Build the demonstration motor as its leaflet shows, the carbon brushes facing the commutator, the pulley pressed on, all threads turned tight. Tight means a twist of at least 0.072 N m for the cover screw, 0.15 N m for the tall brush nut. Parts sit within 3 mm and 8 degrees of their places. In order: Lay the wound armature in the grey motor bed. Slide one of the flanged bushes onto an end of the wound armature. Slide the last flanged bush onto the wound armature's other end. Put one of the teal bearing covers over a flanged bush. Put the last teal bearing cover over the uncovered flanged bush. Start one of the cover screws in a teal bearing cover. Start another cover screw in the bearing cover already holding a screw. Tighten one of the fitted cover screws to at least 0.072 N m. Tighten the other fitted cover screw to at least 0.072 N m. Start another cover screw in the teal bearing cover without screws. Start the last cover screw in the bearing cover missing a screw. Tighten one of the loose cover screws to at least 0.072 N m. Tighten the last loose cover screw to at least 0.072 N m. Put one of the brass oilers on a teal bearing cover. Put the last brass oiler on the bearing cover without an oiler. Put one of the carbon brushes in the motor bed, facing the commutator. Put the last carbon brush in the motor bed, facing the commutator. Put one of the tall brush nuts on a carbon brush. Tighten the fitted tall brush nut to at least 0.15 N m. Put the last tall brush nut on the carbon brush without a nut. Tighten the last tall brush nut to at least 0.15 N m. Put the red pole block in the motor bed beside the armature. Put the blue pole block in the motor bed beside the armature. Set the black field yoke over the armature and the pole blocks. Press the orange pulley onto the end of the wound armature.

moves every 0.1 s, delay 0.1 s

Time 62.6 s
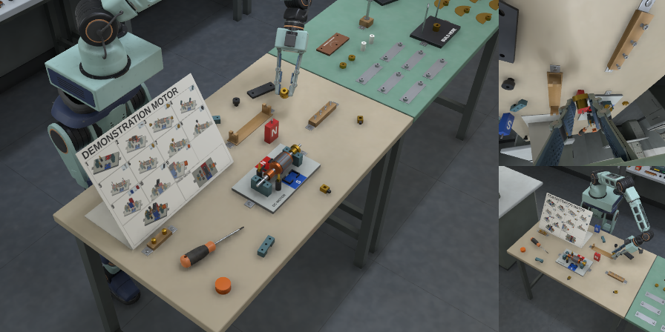C545 R525796632482583448594499466029e470686638

R494477475523532487500
R492481472519534485500
R492484469516536484500
R492486465512539485500
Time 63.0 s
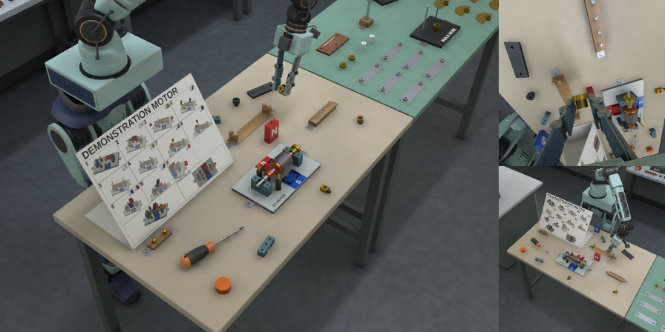C545 R522787623483597482571499429029e462672621

R491488461508542486500
R490491458503546491500
R488493455501550497500
R488496452500552500500
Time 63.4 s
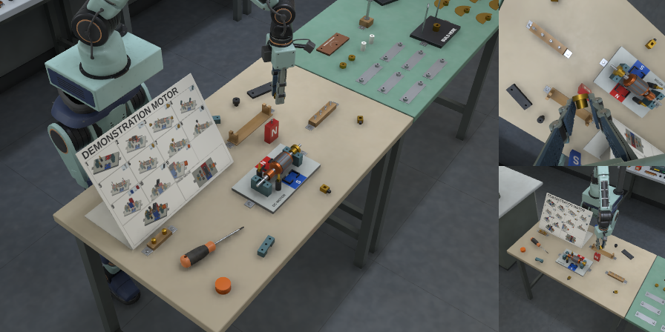C545 R518782606499600501514501401029e449660610

R487498452499552501500
R488499453498551500500
R488500453497550498500
R487502452494549496500
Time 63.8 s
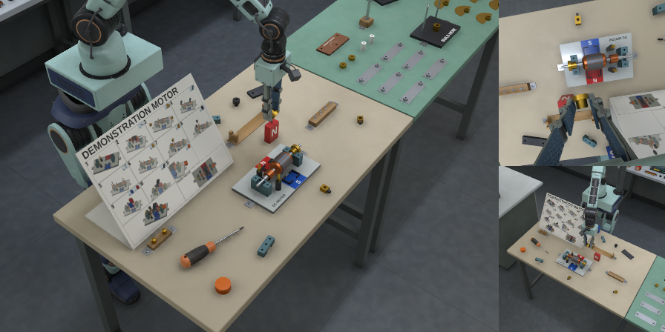C545 R513781585500600500439500421029e446659607

R487504451490549495500
R488509453487547496500
R488515452484546498500
R488525453483545502500
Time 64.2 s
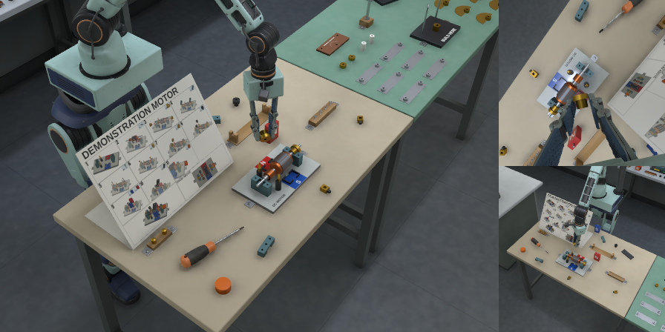C545 R507784564502599487401500484029e448659610

R489533457483543504500
R491541466485537505500
R493544477488530505500
R496540488492519504500
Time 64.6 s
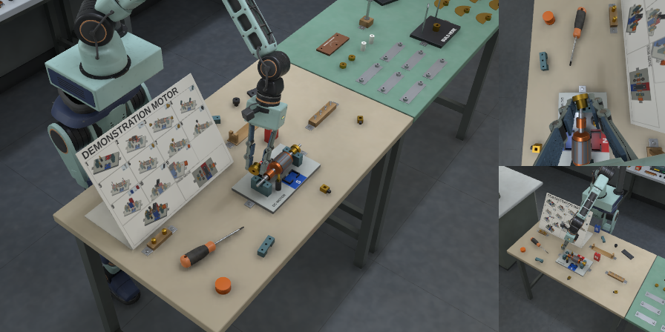C545 R502797545482593469412498547029e466678616

R498532495496508502500
R499518498499502500500
R500507500
R500502501
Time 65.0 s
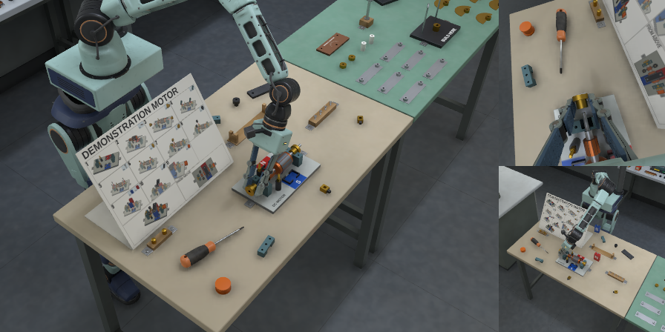C545 R501811542472590466422499563029e475693616

hold
hold
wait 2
R502499502
R504499504501500499500
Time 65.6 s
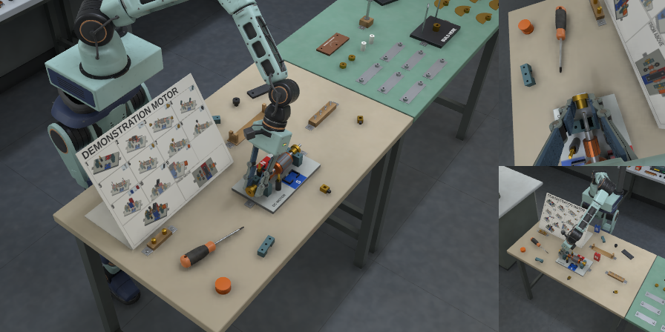C545 R501812542472590467422499563029e475693616

R504500504
R502500503
R502500503
R502499503
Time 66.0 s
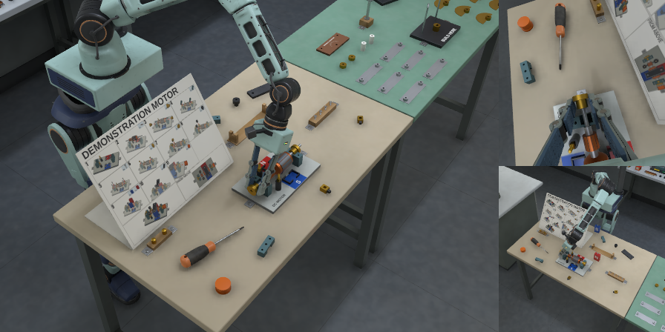C545 R502812543473591467422499563029e475693616

R503499504
R503499504
R500499500
hold
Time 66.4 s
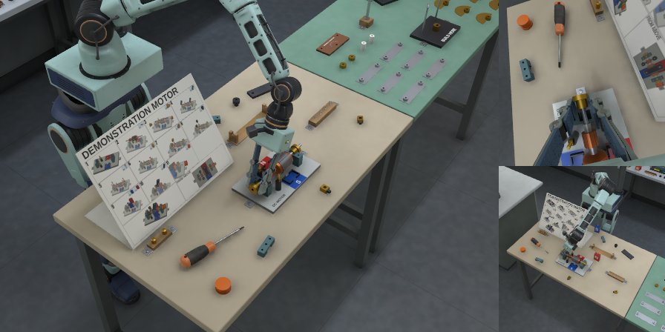C545 R503812545473591467422499563029e475693617

hold
hold
hold
hold
hold
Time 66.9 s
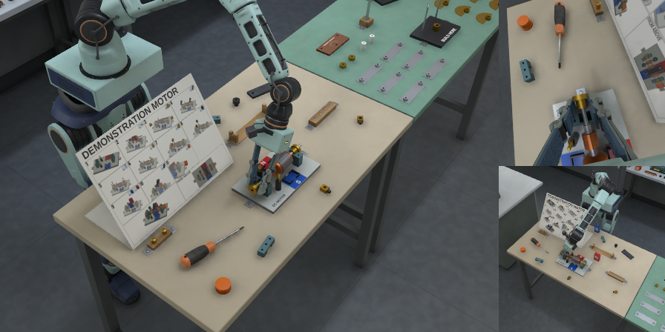C545 R502812544473591467422499563029e475693617

hold
R501499501
R502499502
R502499502
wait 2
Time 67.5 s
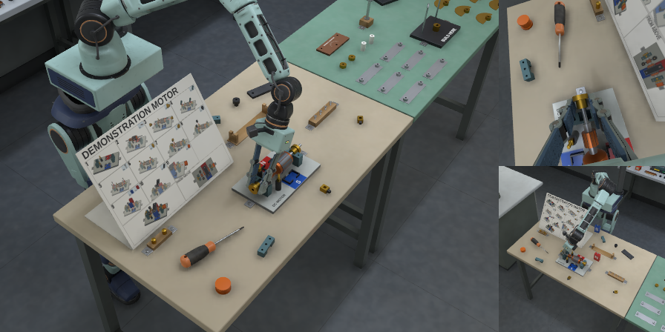C545 R503812544473591467422499563029e475693617

R500499501500500500510
hold
R500499500
hold
R499500498
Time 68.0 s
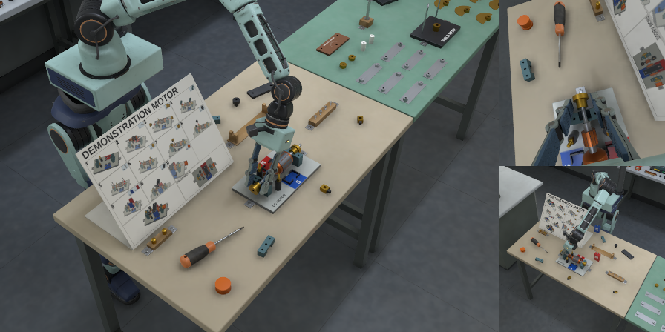C545 R503811545473591467422499563039e475693617

R495500494
R492500489
R491500488
R492500490
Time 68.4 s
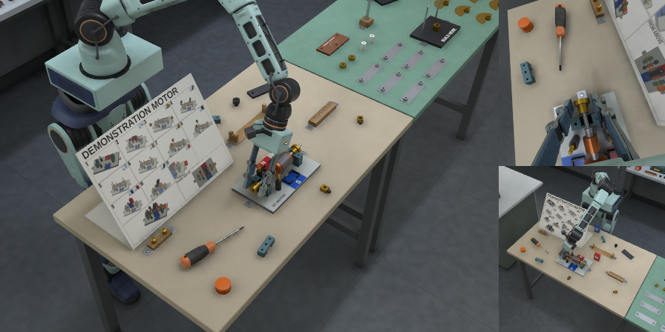C545 R501811542473591467422499563039e475693616

R496500495
R499500498
hold
hold
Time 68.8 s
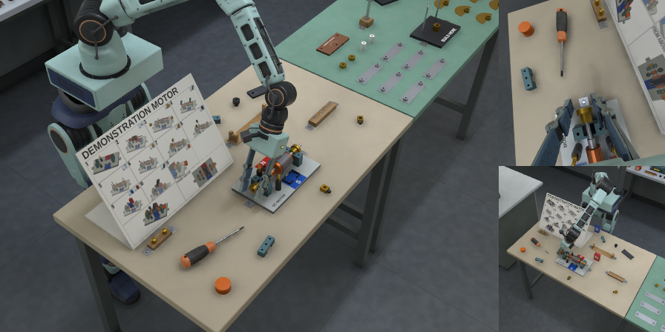C545 R499811539473591467422499563039e474692614

R500500500500500500488
R500500501
hold
R502499503
R503499505
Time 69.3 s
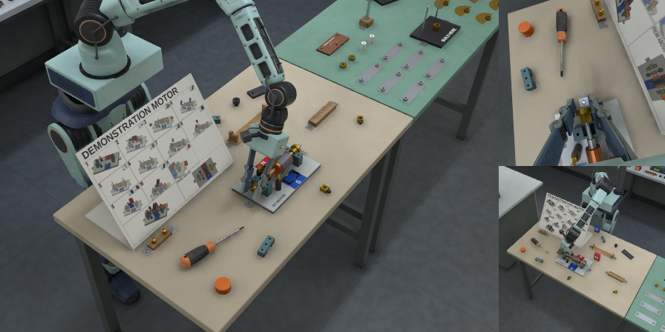C545 R499811539473591467422499563029e474692614

R504499506
R505500506500499500500
R505500506
R506500507
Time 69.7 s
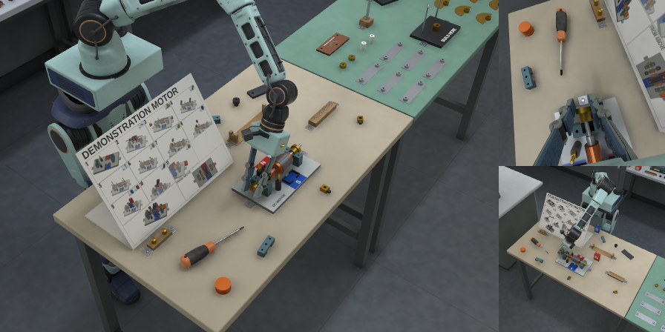C545 R500811540473590467422499563029e474692615

R506500508
R500500500500500500500
hold
hold
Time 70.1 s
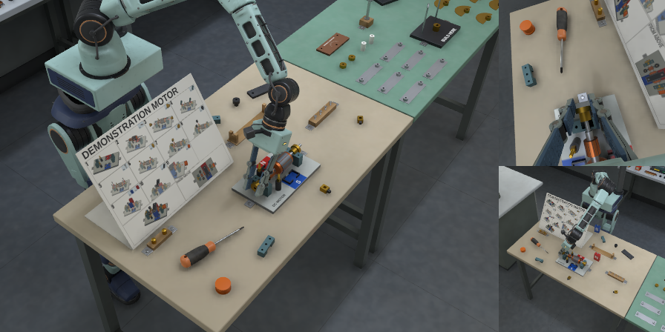C545 R501811542473590466422500562029e475693616

hold
hold
hold
hold
R500501500501500499500
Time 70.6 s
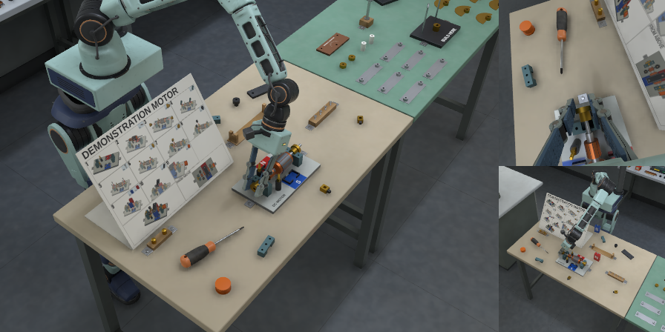C545 R500811541473590467422499562029e475693616

R500501501
R501501502
R503501504
R504501505
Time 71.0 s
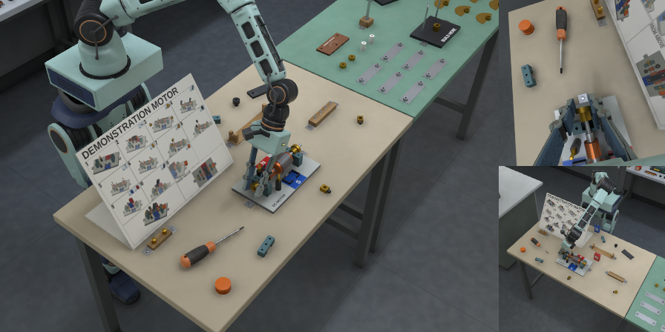C545 R500811541473591467422500563029e474692615

R505501506
R506501508
R500500500500500500500
R497501497
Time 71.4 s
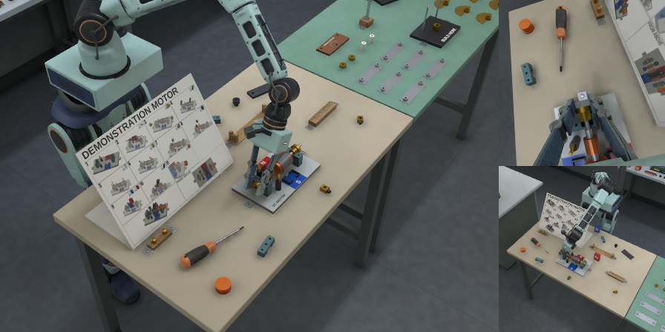C545 R502811543473590467422500563030e475693616

hold
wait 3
R501500500
R501500500500499500500
hold
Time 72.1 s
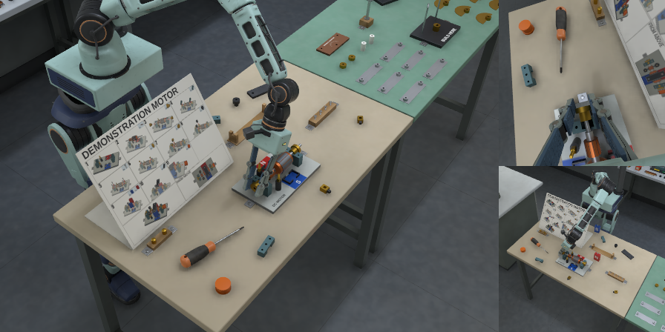C545 R501811542473590467422500563029e475693616

R501499501
R500499501
R499499501
R499500501
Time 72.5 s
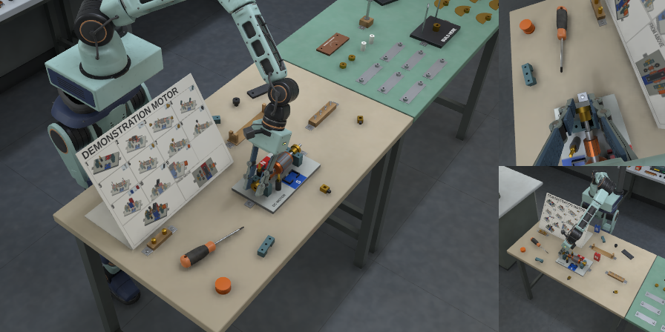C545 R501811542473590467422500562029e474692616

R499501501
hold
R499502501
R500502500
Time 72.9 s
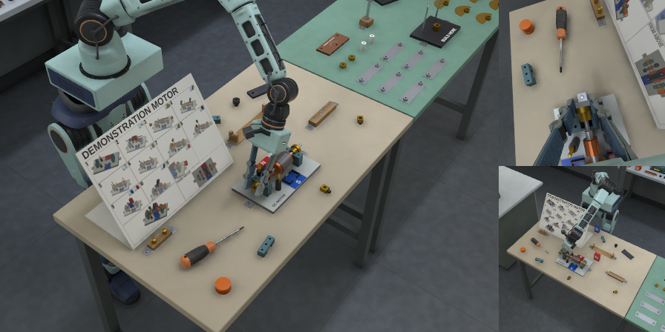C545 R501811542473590466422500562029e474692617

R500503500
R501503499
hold
R501502499
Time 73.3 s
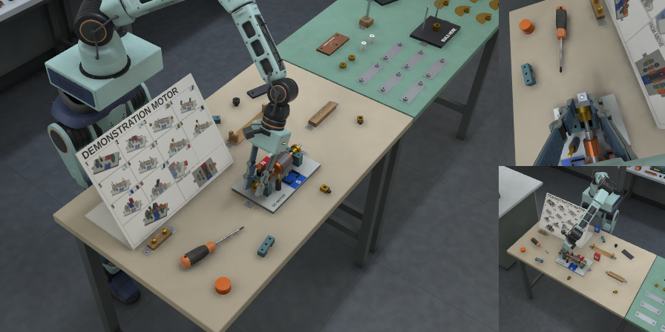C545 R501811542473590467422500562030e475692616

R502502498
R502501498
hold
R501500499
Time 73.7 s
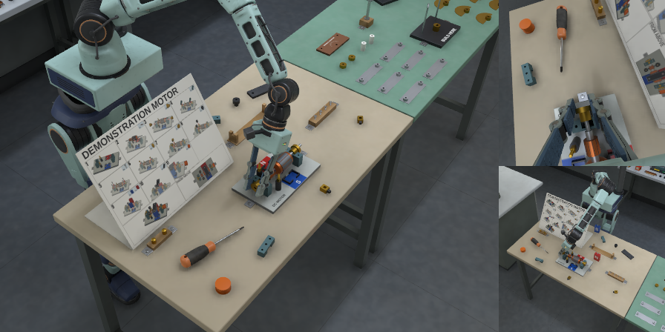C545 R501811542473590467422500562029e475693616

R501499499
R500498499
R500498500
R500500501
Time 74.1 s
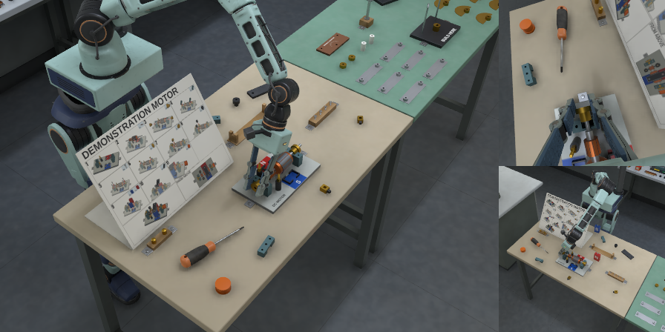C545 R501811542473590467422500562030e475692616

R500501501
R499501500
hold
hold
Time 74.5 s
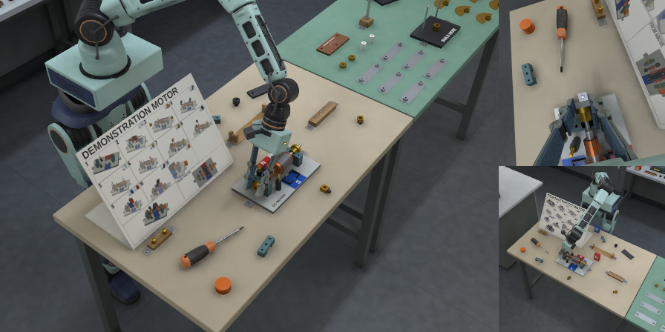C545 R501811542473590467422500562029e475692616

hold
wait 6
R501501502
R502501503
R503500504
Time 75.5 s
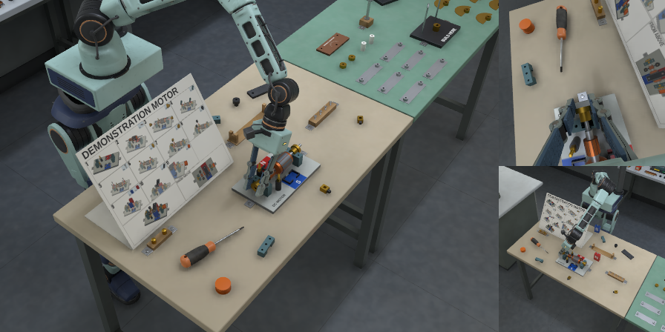C545 R501811542473590467422500562029e475692616

R503500505
R503500505
R503500504
R503501503
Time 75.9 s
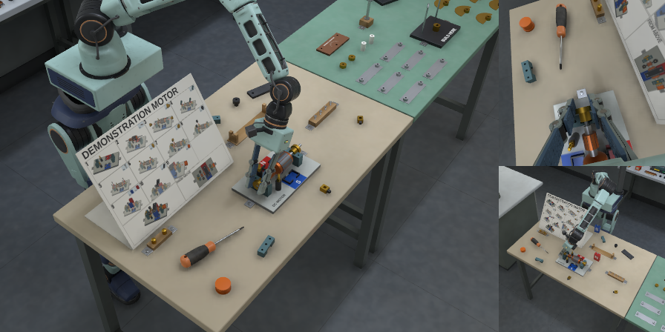C545 R502811544473590466422500562029e475693617

hold
hold
R500500500
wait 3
R500500500500500500540
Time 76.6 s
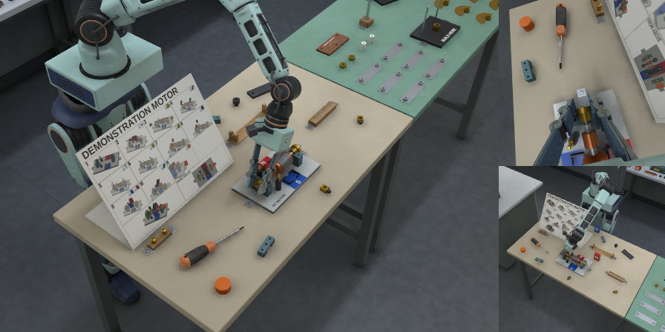C545 R503811544473590466422500562029e475693618

R500500500500500500540
R500500500500500500540
R500500500500500500536
hold
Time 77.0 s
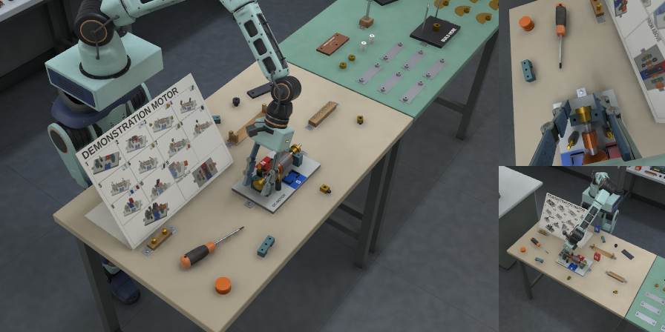C545 R503811544473590466422500562058e475693618

hold
hold
hold
R500496500
R501485500
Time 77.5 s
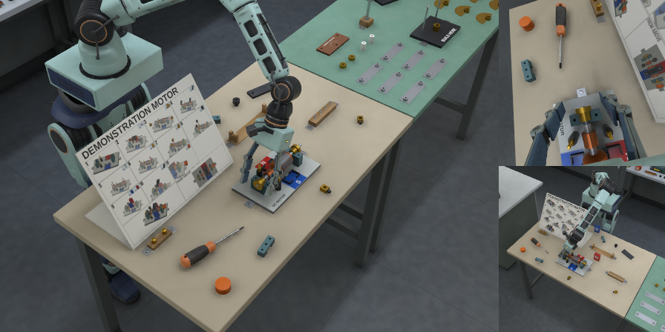C545 R503811544473590467422500562074e475693618

R501477496503495498500
R502475484508483495500
R503481472514471494500
R503493465517464494500
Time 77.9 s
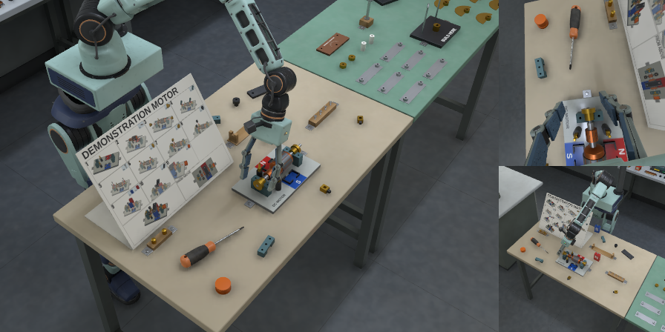C545 R503802540483594470412499548074e470684614

R504502462518460495500
R505506462517457498500
R505506462512454500500
R504507459505452499500
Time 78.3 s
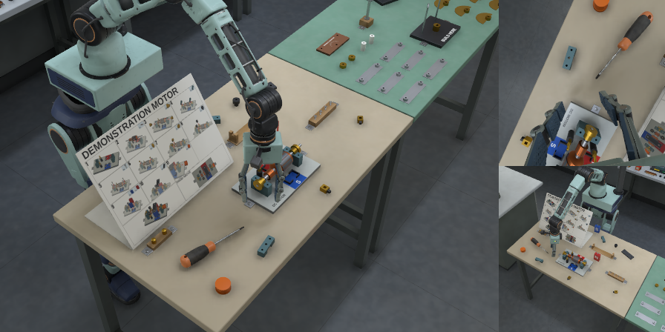C545 R505802524500600490401498486074e457679584

R504508458499452497500
R504510457496455496500
R503512462495462495500
R502517473496473495500
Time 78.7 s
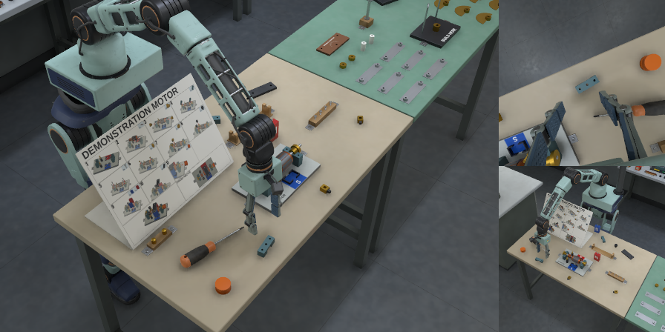C545 R507806505509599492433500425074e449688565

R502517486498485497500
R502511495499494498500
hold
R500501501
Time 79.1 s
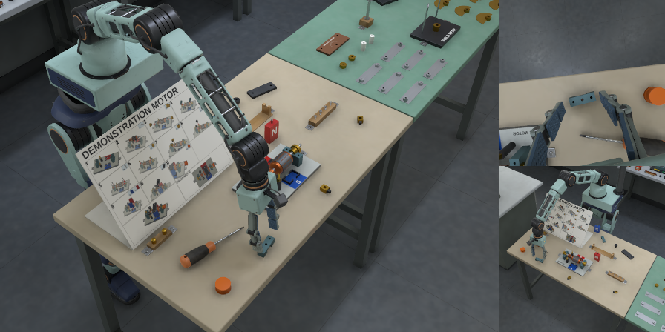C545 R508812500515599492450501413074e445695557

hold
hold
hold
hold
hold
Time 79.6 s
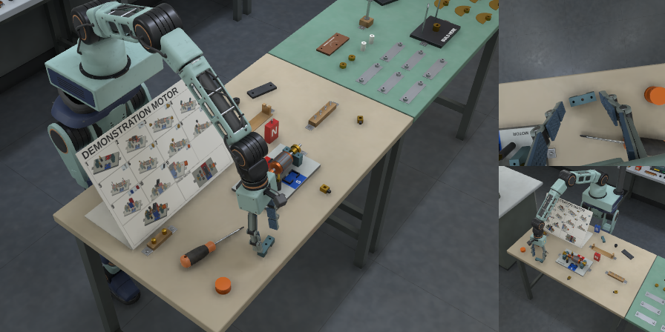C545 R508812500515599492450501414074e445695557

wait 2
R501510500
R501519500
R500521500
R500514500
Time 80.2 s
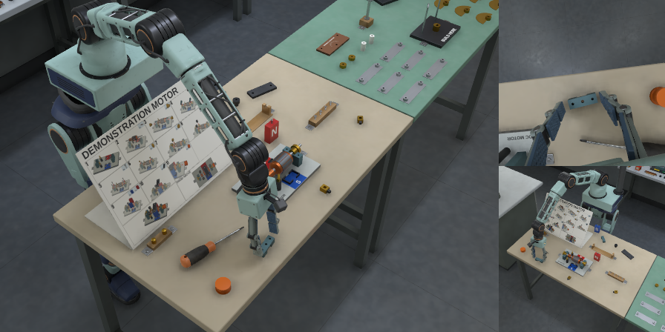C545 R508817500515599492450501414074e446698556

R500507500
hold
R500501500
hold
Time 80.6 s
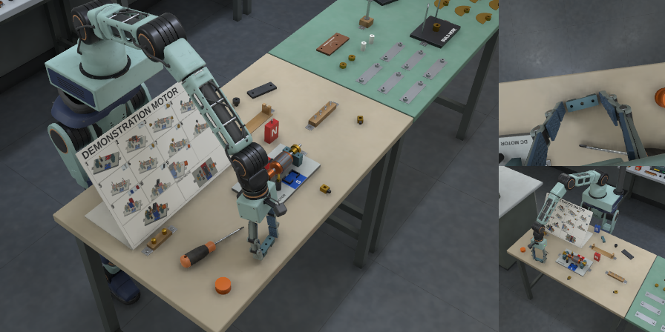C545 R508820500515599492450501414074e447700556

hold
hold
R500500500500499500460
R500500500500499500460
R500500500500500500460
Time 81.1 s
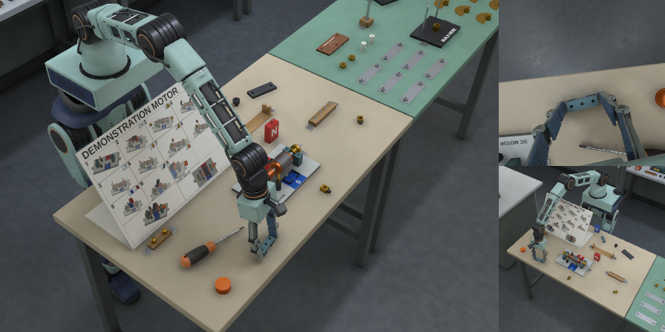C545 R508820500515599492450501413061e447700555

R500500500500500500460
R500500500500500500490
R500500500500500500490
R500494501500499500490
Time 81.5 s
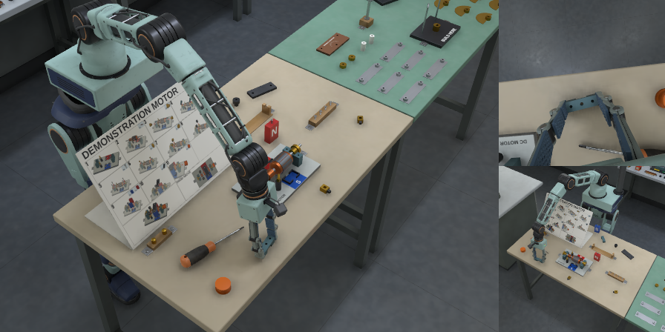C545 R508820500515599492450501413059e447700555

R500484502500497500500
R502473507500493500500
R504466515500488500500
R507466527500483501500
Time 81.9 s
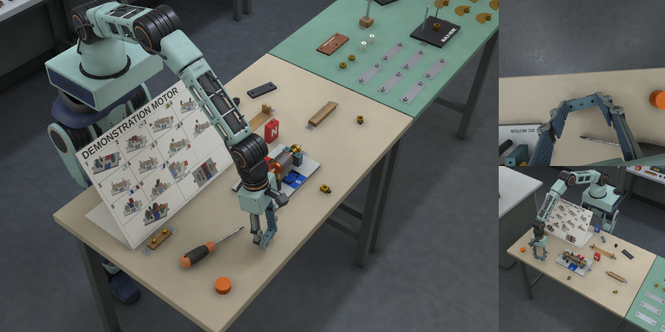C545 R509812502516598493457501410059e445696556

R511472541500478501500
R514479550500474500500
R514487554501471500500
R514493555501470501500
